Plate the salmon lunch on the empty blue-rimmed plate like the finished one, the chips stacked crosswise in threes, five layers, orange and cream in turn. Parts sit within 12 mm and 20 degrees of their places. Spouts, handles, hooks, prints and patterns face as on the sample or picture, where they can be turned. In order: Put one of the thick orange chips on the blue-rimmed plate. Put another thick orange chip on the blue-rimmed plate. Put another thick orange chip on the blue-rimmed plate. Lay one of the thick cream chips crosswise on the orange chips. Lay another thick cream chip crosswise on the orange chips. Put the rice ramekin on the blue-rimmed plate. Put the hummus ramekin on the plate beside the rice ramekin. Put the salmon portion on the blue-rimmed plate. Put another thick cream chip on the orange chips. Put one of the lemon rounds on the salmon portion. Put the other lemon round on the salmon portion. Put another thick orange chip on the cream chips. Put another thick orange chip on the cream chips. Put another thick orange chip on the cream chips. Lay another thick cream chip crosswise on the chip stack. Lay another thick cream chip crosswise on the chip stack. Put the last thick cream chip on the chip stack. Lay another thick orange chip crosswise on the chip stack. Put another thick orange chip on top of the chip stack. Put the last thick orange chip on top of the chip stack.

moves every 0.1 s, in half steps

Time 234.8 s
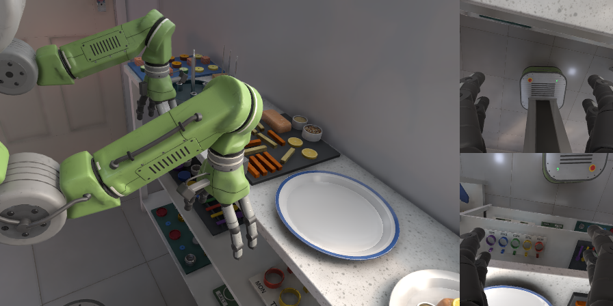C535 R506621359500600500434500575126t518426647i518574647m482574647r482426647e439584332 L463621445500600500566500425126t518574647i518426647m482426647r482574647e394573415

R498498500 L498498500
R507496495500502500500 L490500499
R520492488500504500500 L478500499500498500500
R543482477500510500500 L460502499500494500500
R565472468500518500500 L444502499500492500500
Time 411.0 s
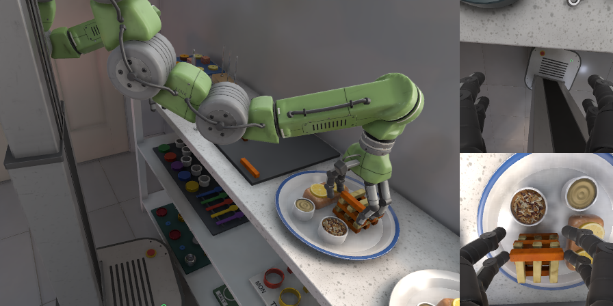C535 R578623381499600500451500587070t519454647i518540647m482546647r482454647e504578391 L446625496500600500556500417126t518574647i518426647m482426647r482574647e374582476

Rr500495500
Rm500502500
R498496502
R498484502
R495470507r500501500
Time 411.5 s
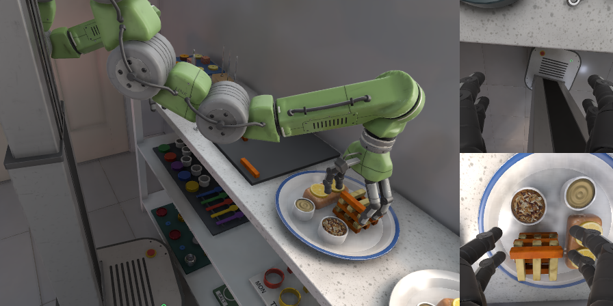C535 R578621381500600500451500587085t519449647i518551647m482552647r482448647e504577391 L446625496500600500556500417126t518574647i518426647m482426647r482574647e374582476

R486466532
R474470563
R464478586e467494534 Le500502500
R457488597
R452496601
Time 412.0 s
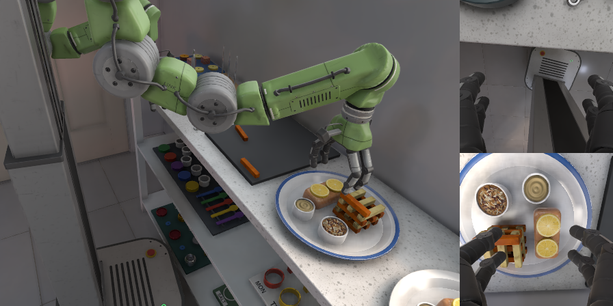C535 R571615400500600500451500587085t519449647i518551647m482552647r482449647e499576397 L446625496500600500556500417126t518574647i518426647m482426647r482574647e374582476

R451504598
R447508594
R442512591
R434516584
R427522577
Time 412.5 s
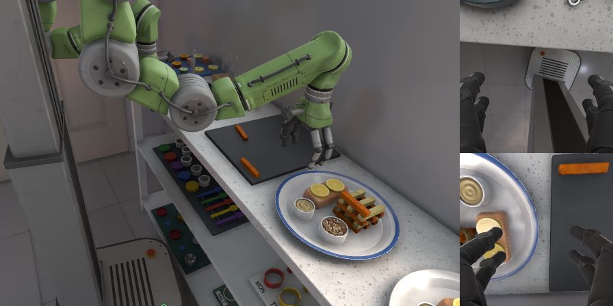C535 R556618423500600499451501587085t519449647i518551647m482552647r482449647e487581404 L446625496500600500556500417126t518574647i518426647m482426647r482574647e374582476

R417528562
R411532547
R409534520
R414534497
R434526483
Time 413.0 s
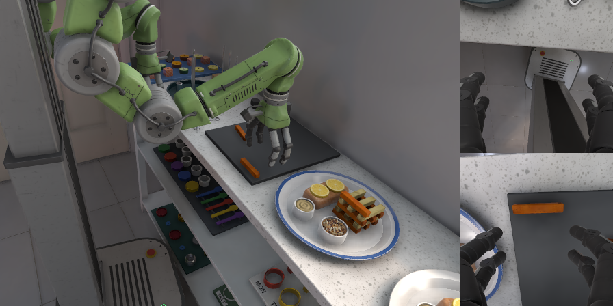C535 R535627430500600500451500587085t519449647i518551647m482552647r482449647e469588402 L446625496500600500556500417126t518574647i518426647m482426647r482574647e374582476

R458518482
R479510489
hold
hold
hold
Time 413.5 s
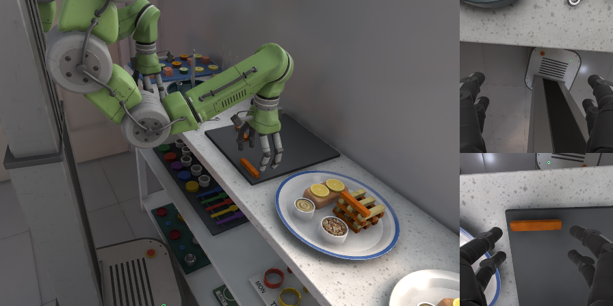C535 R531628428500600500451500587085t519449647i518551647m482552647r482449647e464590400 L446625496500600500556500417126t518574647i518426647m482426647r482574647e374582476

R502514500 Le504514501
R502528498500498500500
R502532498e496514497
R502522500e494504497
R500514500
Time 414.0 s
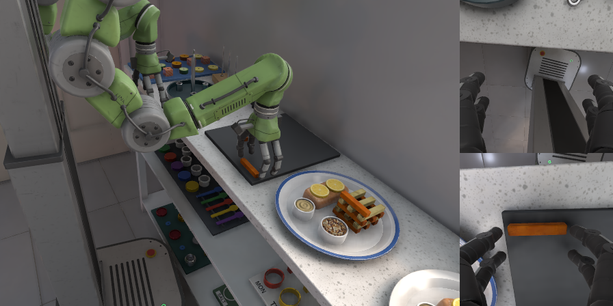C535 R531634428499600500450500587085t519449647i518551647m482552647r482449647e463593399 L446625496500600500556500417126t518574647i518426647m482426647r482574647e375583476

hold
hold
R498500500
Rt500502500i500498500m500497500r500503500
R498502500t500508500i500492500m500492500r500508500
R498504500t500511500i500489500m500488500r500512500
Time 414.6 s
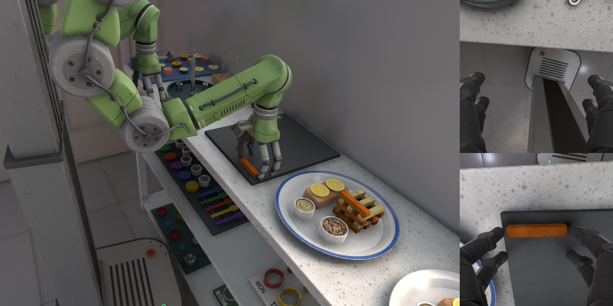C535 R531635428500600500450500587077t519454647i518547647m482547647r482454647e463593399 L446625496500600500556500417126t518574647i518426647m482426647r482574647e375584476

R498504500t500510500i500490500m500489500r500510500
Rt500495500i500501500m500495500r500505500
Rt500497500i500497500
Rt500501500i500492500m500495500r500505500
R500500500500502498500t500505499i500491499m500493499r500507499
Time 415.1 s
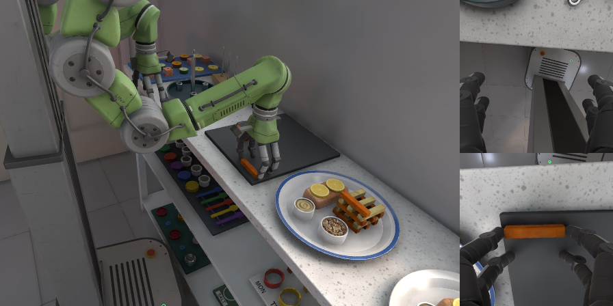C535 R531635428500600500450500587075t519453647i518544647m482538647r482463647e463593399 L446625496500600500556500417126t518574647i518426647m482426647r482574647e375584476

R500498500t500506499i500492499r500507499
R502488500500500500500t500507499i500491499m500495499r500506499
R506476499t500507500
R527468495r500502500
R552468491
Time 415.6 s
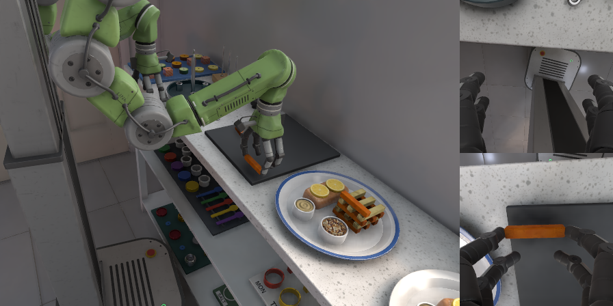C535 R535631428500600500450500587073t519454646i518543646m482532646r482470646e465592400 L446625496500600500556500417126t518574647i518426647m482426647r482574647e375584476

R577466486e564468517 Le500502500
R590464478e575462516 Le500504500
R597462470e581462513 Le500504500
R598466464
R594468458
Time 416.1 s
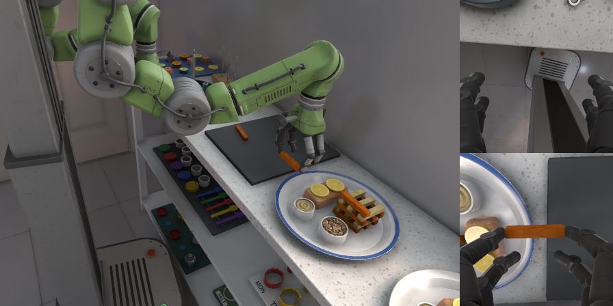C535 R555623422499600500450500587072t519454646i518543646m482532646r482470646e485583404 L446625496500600500556500417126t518574647i518426647m482426647r482574647e375584476

R591468452
R586470443
R585474437
R580480430
R576482425
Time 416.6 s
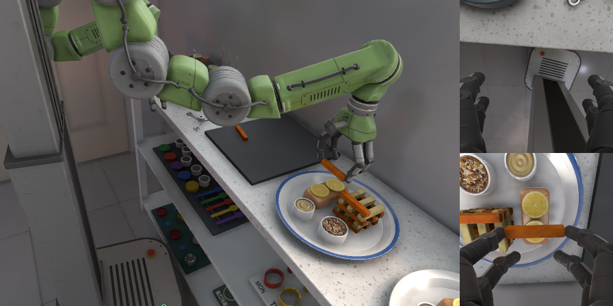C535 R580616405499600500450499587072t519454646i518543646m482531646r482470646e505574401 L446625496500600500556500417126t518574647i518426647m482426647r482574647e375584476

R567490424
R558498427
R542512439
R530524454
R513530476
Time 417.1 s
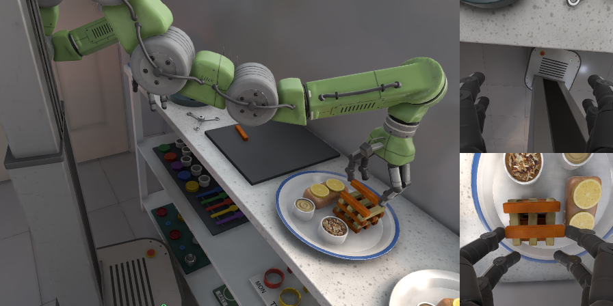C535 R593618389499600500450499587072t519454646i518543646m482531646r482470646e517568394 L446625496500600500556500417126t518574647i518426647m482426647r482574647e375584476

R503526492
R498514500
hold
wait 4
R496498501
hold
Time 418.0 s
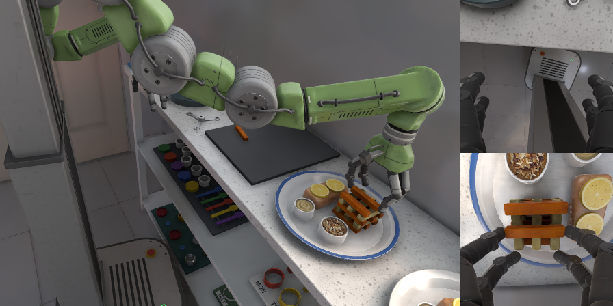C535 R593621389500600500450500587072t519454646i518543646m482531646r482470646e517570393 L446625496500600500556500417126t518574647i518426647m482426647r482574647e375584476

hold
R498498502
hold
Rt500504500i500493500
R498504500t500501500i500498500
R498508500500502498500t500499500i500501500m500501500r500499500
R498506500t500499500i500501500m500502500r500498500
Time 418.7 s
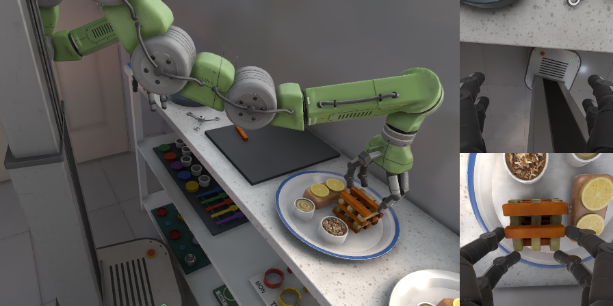C535 R593622389500600500450500587074t519454646i518543647m482531646r482470646e516570393 L446625496500600500556500417126t518574647i518426647m482426647r482574647e375584476

Rt500498500i500502500m500503500r500497500
Rt500498500i500502500m500503500r500497500
Rt500495500i500505500m500508500r500492500
Rt500492500i500508500m500517501r500483501
R498496502t500495500i500505500r500483501
